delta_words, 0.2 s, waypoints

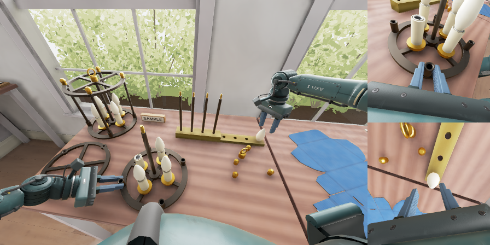R 369 409 442, 5 99 -13, -37 13 92, 46. L -233 485 227, 80 50 33, 38 0 -93, 20. Base. Camera 518, 0 66 75, 100 0 0

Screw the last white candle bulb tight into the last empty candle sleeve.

R left 4 down 25 away 4 tipnear 1 tipright 1 L right 0 tipaway 0 close 5 B500500500
